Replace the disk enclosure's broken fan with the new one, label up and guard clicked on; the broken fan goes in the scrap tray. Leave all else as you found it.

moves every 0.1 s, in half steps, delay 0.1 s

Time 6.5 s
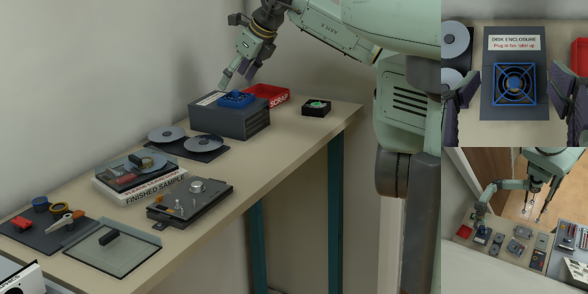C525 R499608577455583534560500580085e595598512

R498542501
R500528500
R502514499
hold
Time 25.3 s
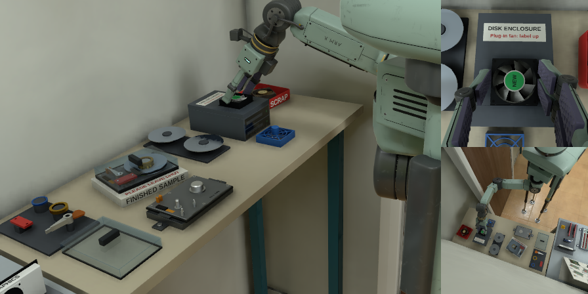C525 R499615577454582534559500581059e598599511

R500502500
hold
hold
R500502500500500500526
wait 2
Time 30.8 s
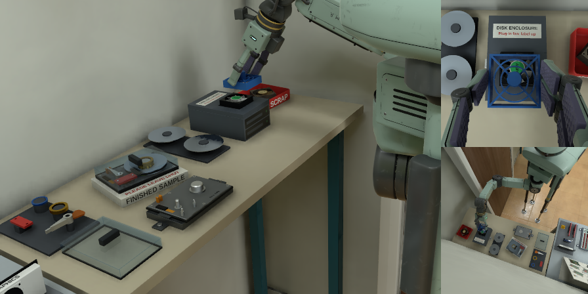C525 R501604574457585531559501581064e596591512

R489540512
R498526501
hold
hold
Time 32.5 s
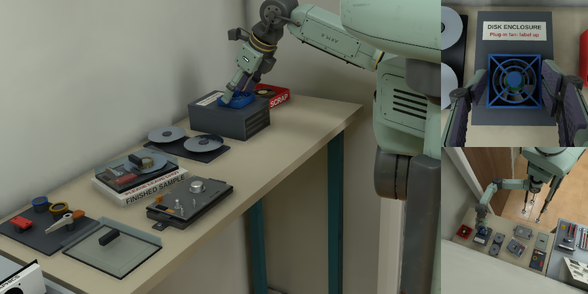C525 R499615577456584532559500581067e597597512

hold
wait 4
R502502499
R502512499
R502522501
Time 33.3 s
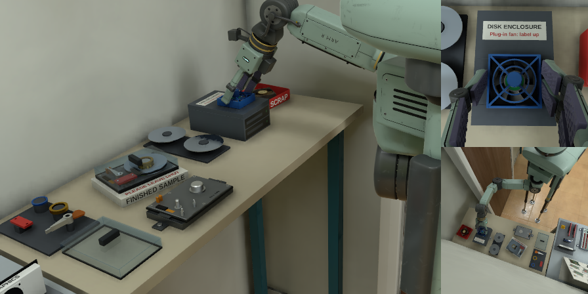C525 R499615577456584532559500581067e597597512

R501530502
R501536502
R501538502
R501534502
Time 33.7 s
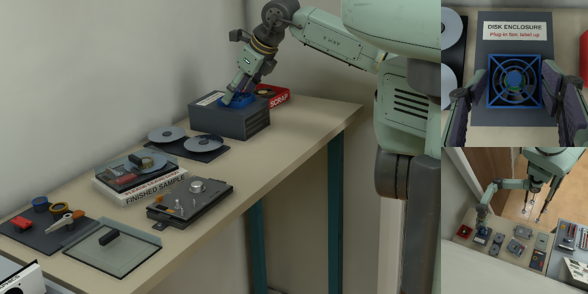C525 R499615577455583533559499581067e598598511

R501522502
R501510502
R502504501
R502500501
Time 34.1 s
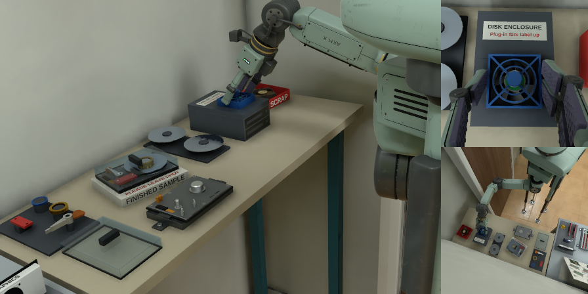C525 R499615577456583533559499581067e598597512

R502498501
hold
hold
R502498501498500499530
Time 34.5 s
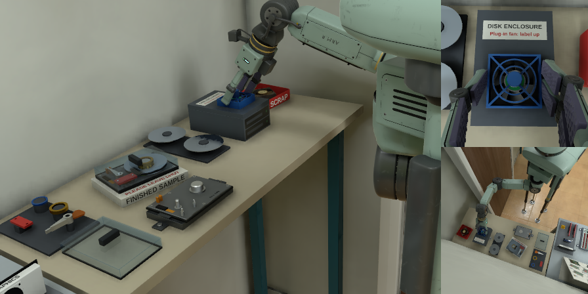C525 R499615577456584532559499581067e597597512

hold
hold
hold
hold
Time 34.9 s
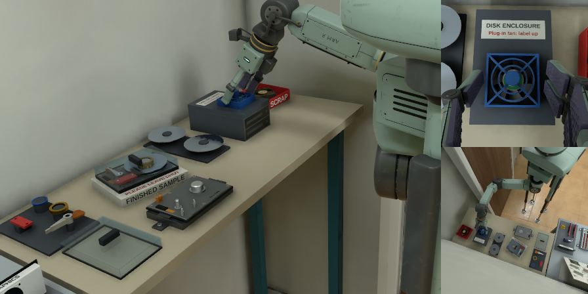C525 R500615577457584532559500581086e597596512

hold
hold
hold
R500492500
R500476500
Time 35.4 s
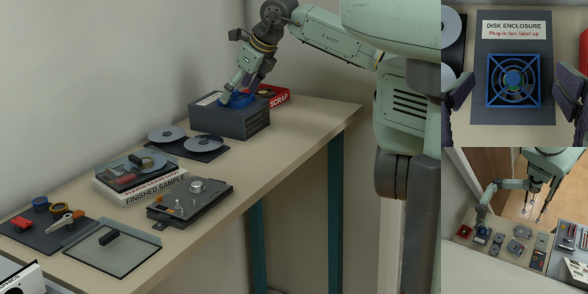C525 R500615577457584532559500581097e597596512

R503454497
R509434493
R523424485
R538422472
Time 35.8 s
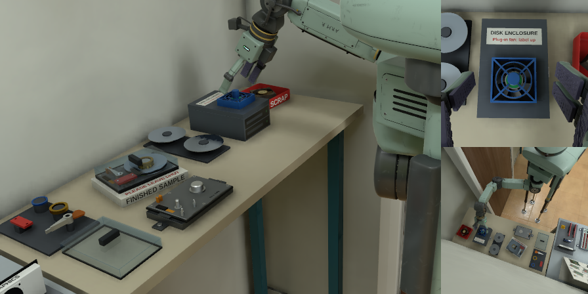C525 R500606576457584532559500581097e596591512

R546434466
R548444463
R541458469
R531470479
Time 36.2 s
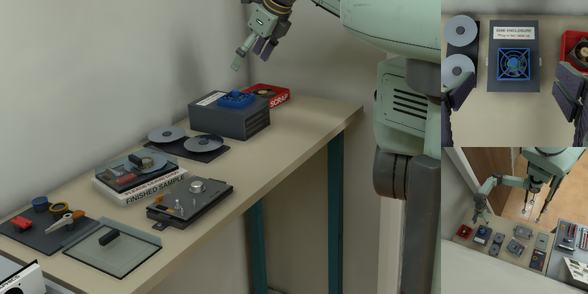C525 R509592570457584532559500581097e603585509

R517486487
hold
hold
hold
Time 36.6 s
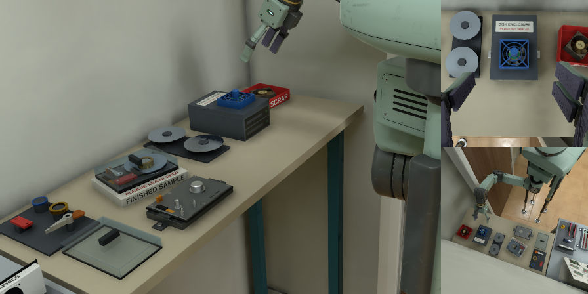C525 R514587566457584532559500581097e606583507

hold
hold
hold
R498500501
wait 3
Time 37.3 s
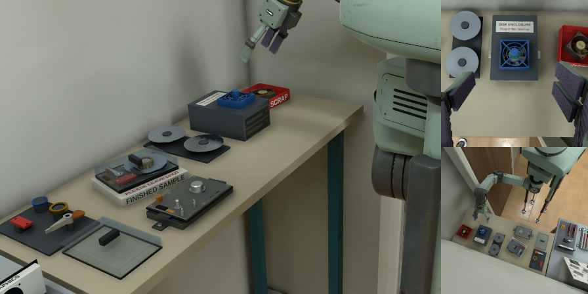C525 R513587566457584532559500581097e606583507

hold
hold
hold
hold
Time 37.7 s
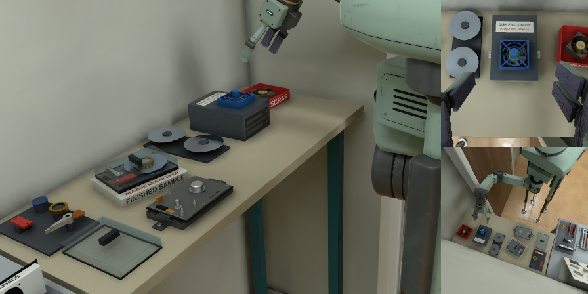C525 R513587566457584532559500581097e606583507

hold
hold
hold
hold
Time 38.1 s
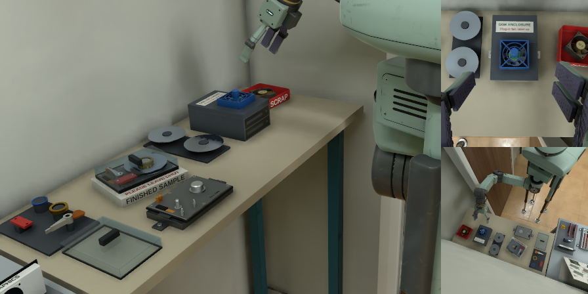C525 R513587566457584532559500581097e606583507

done
